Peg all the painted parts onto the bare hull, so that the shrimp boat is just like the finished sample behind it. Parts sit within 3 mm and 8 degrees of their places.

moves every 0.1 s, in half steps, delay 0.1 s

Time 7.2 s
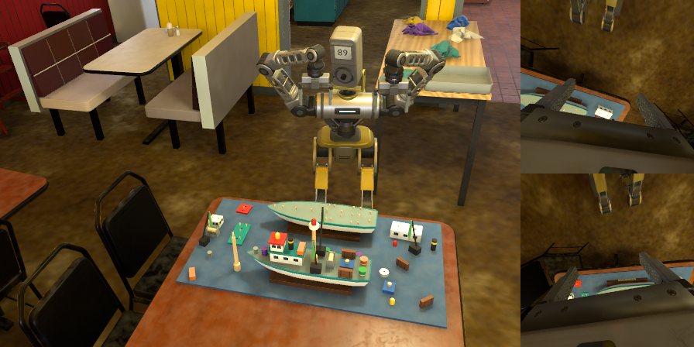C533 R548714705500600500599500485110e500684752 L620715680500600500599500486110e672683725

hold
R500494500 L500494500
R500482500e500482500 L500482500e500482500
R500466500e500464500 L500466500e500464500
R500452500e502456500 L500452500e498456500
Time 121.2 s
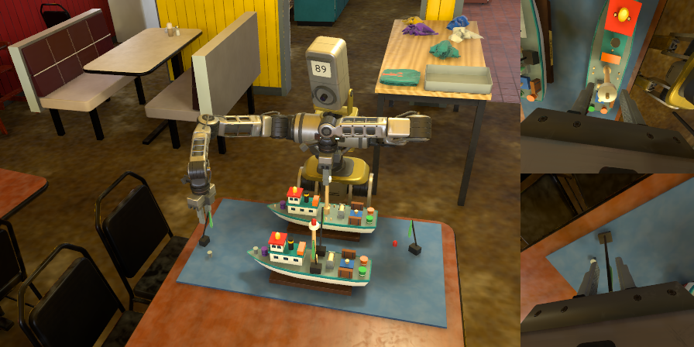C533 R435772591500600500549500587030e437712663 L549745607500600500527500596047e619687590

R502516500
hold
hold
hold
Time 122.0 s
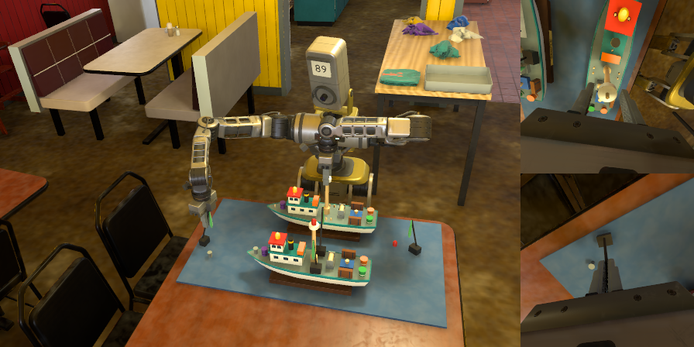C533 R435777591500600500549500587005e437714663 L549744607500600500527500596047e619687591

R502480500 L506486496
R504446504 L517462491
R517418515500494500500 L541468481498504500500
R536410529500484500500e498470532 L568504471498510500500
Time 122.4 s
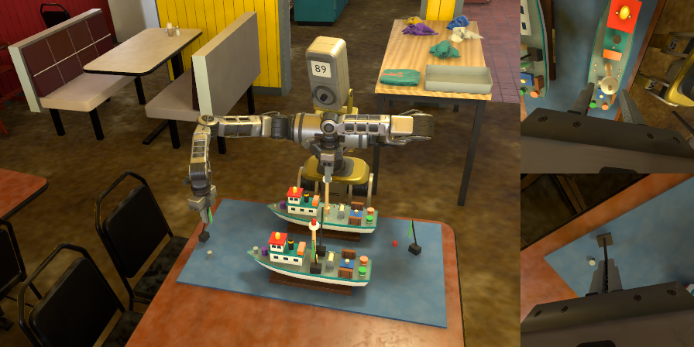C533 R436770592500600500548500588005e437712663 L551740605500600500528500596047e621686591

R551416542500474500500e497472538 L581538464500516500500
R564430553502466500500 L581556462500518500500
R573444561502464500500 L575564464500518500500
R577454562502462500500 L576566466500520498500
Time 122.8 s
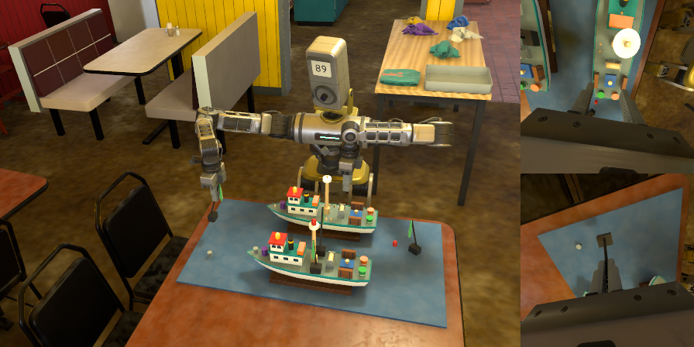C533 R448753601500600500529500596005e436707671 L568748597499600500539500592047e638694591

R577462562502460500500 L576566466500520498500
R575468562502460498500 L576566466500520500500e572546529
R573470561502462498500 L575564464500520500500e567546533
R573470559500462498500 L573564464500520500500
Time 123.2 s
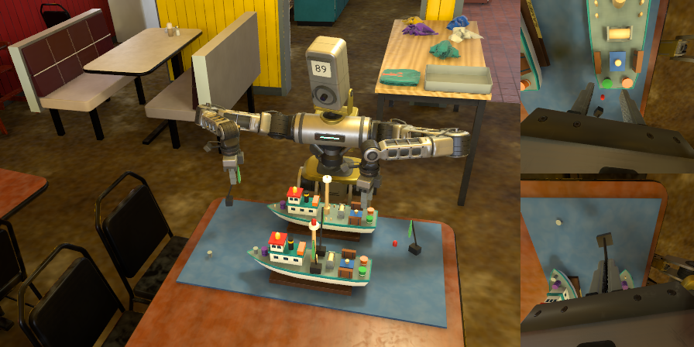C533 R464745614500600500501500600005e435707678 L584763590500600500552500585047e654706594

R576470552500460500500 L576566466500520498500
R578472546502460500500 L574566466498520498500
R581474540502460500500e513464485 L570570469498518500500
R585476534502462498500e518458479 L562578471500516500500
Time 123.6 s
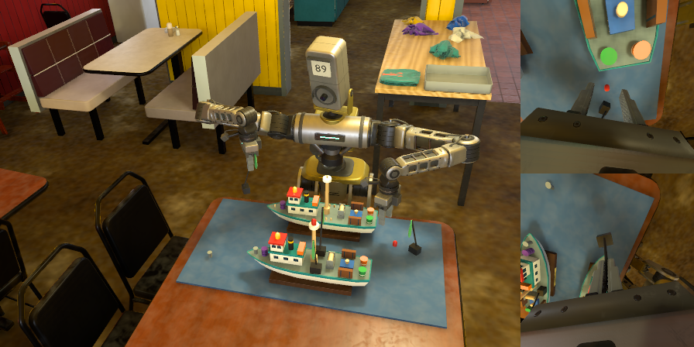C533 R481738625499600500472500596005e436704679 L600777582500600500564500577047e667717602

R588478525502462498500e523454466 L546576478500512500500
R590480517502460498500e529450456 L525568488
R593482509502460498500e536446449 L508548495
R594484501500462498500 L502522498
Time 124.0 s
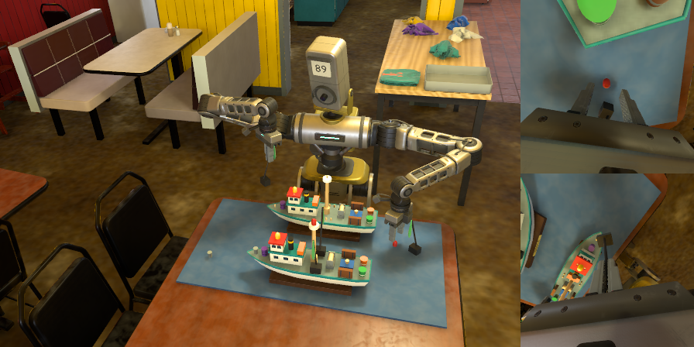C533 R497734630499600500449499586005e441694672 L608791578500600500569500572047e673723608

R596484493500462498500
R599486488500460498500 L500498500500502500500
R601488484502460498500
R603490482500462498500
